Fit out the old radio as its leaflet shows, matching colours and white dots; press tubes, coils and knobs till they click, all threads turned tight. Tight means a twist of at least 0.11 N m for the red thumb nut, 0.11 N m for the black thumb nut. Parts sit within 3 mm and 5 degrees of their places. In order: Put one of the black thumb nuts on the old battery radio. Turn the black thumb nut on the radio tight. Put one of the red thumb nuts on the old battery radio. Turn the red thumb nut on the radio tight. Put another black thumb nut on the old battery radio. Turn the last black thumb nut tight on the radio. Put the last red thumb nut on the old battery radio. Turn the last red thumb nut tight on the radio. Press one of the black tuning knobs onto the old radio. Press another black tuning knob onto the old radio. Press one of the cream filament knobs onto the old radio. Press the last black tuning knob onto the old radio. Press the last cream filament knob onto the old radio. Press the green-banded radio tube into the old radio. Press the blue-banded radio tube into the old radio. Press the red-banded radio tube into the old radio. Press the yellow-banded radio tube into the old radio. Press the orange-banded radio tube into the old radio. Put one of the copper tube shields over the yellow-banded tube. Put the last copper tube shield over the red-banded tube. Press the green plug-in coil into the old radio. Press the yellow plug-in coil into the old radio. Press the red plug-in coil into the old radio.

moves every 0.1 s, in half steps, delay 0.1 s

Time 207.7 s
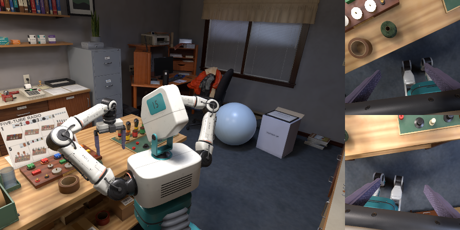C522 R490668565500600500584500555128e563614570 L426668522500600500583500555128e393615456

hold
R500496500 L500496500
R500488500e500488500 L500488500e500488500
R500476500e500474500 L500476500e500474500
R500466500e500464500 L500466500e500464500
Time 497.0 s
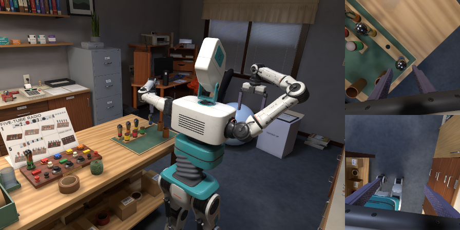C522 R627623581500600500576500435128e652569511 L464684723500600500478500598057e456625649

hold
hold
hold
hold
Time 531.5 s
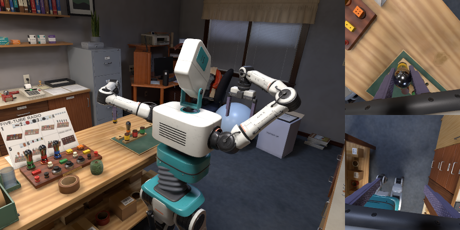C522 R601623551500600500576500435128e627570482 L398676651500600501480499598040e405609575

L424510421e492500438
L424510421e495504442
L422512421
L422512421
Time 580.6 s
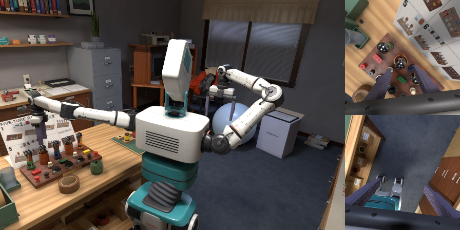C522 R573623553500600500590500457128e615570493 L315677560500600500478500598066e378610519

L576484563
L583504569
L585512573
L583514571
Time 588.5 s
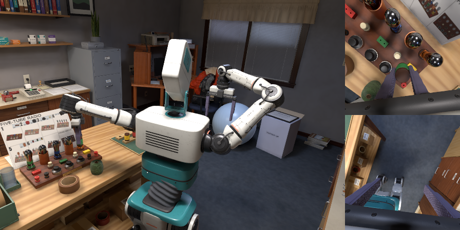C522 R573623553500600500590500457128e615570493 L357689578500600501480499598036e383599511

L429510430
L438526435
L456538454
L478544480
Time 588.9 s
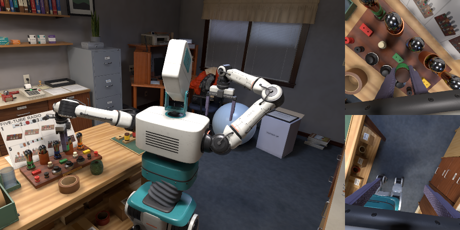C522 R573623553500600500590500457128e615570493 L342693563501600500480500598036e383602504

L493536495
L500518500
hold
hold
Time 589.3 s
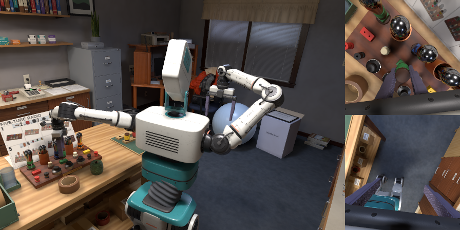C522 R573623553500600500590500457128e615570493 L339700560500600500480500598036e382605505

hold
L500508500
L500516500
L500516500
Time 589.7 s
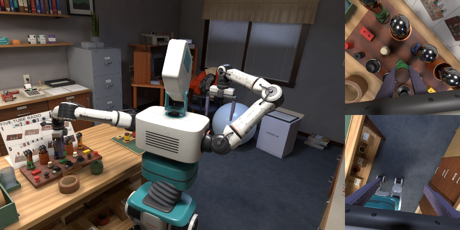C522 R573623553500600500590500457128e615570493 L339701560500600500480500598036e382606505

L500512500
L500512500
L500512500
hold
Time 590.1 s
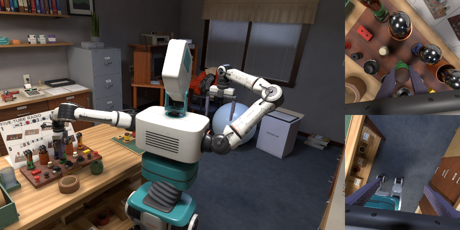C522 R573623553500600500590500457128e615570493 L339704560500600500480500598036e382607505

L500502500
hold
hold
L500508500
L500516500
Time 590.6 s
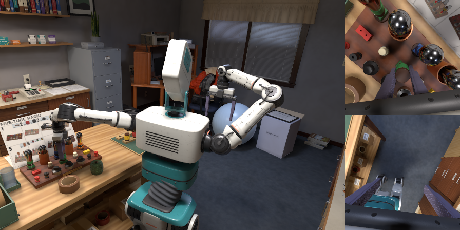C522 R573623553500600500590500457128e615570493 L339705560500600500480500598036e382607505

L500522500
L500530500e494520503
L500532500
L500530500
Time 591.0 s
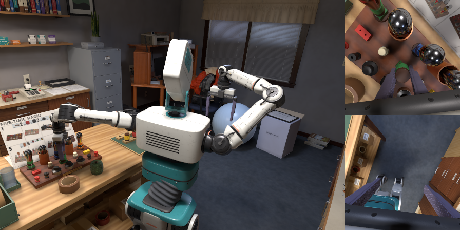C522 R574623553499600500590501457128e615570492 L339706560500600500479499598036e381609506

L500522500
L500512500
L500510500
hold
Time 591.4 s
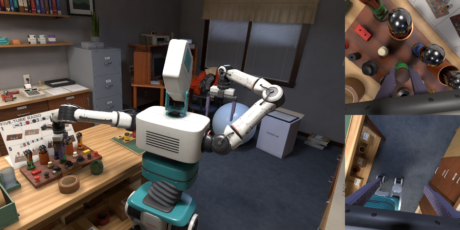C522 R573624553500600500590500457128e615570493 L339706560500600500479500598036e381609505

hold
hold
L500502500
L500494500
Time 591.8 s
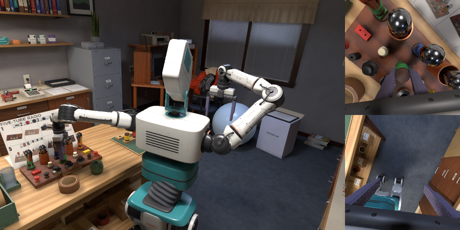C522 R573623553500600500590500457128e615570493 L339706560500600500479500598036e381609505

L500492500
hold
hold
L500492500500500500517
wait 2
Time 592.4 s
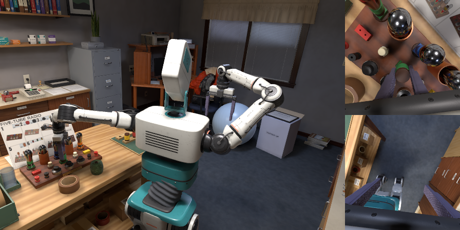C522 R573623553500600500590500457128e615570493 L339706560500600500479500598036e382608505

hold
hold
hold
L500488500
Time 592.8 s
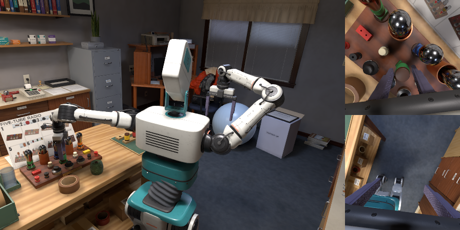C522 R573623553500600500590500457128e615570493 L339705560500600500479500598053e382608505

L500462500
L504438504
L513424511
L529430527
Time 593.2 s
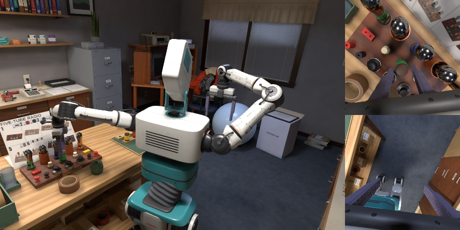C522 R573623553500600500590500457128e615570493 L340695560499600500479500598053e383604504

L551450548500502498500
L566476564e498484522
L573496572500502498500e493494531
L575506573500504500500e490496539
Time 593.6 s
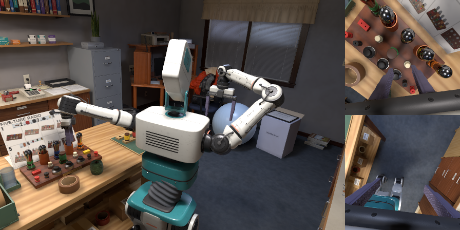C522 R573623553500600500590500457128e615570493 L351685572500600500480500598053e384598506

L575508573
L575508573
L577508575500502498500
L577508575
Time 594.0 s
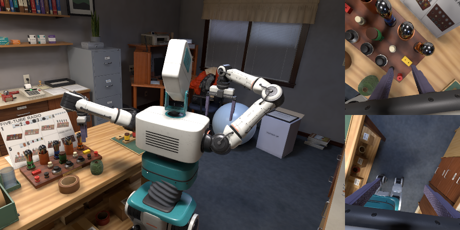C522 R573623553500600500590500457128e615570493 L368687588500600500482500598053e382596516

L575510573502504500500
L575508573e490524563
L575506573
L575508573500502498500
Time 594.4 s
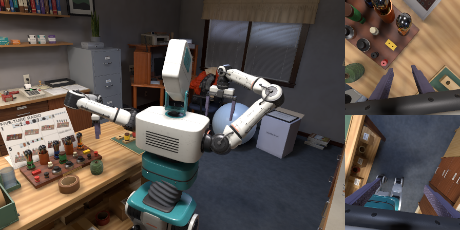C522 R573623553500600500590500457128e615570493 L385689604500600500484500599053e380599531

L575510573500504500500
L575508575
L575508573502502500500
L575508573
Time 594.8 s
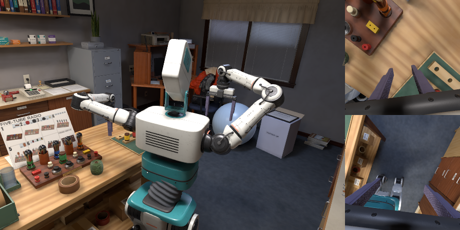C522 R573623553500600500590500457128e615570492 L402691621500600499486501599053e380608548

L575508575502502500500
L573510574502504500500
L571514570
L557522555500502500500
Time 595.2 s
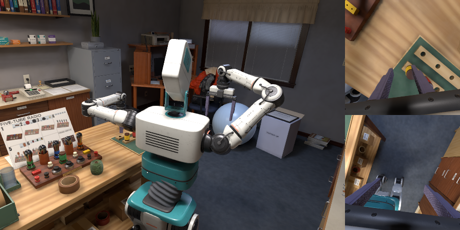C522 R573623553500600500590500457128e615570492 L418693637500600500488500599053e385624567

L531534529
L511530511
L502516504
L500504500502500500500
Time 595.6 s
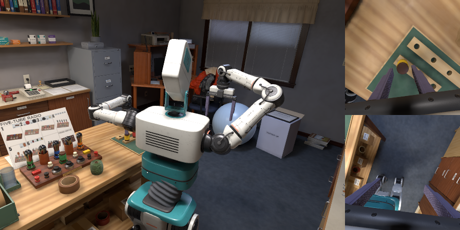C522 R573623553500600500590500457128e615570493 L425699643500600499488501599053e391634576

L500500500
hold
L500508500
L500524500
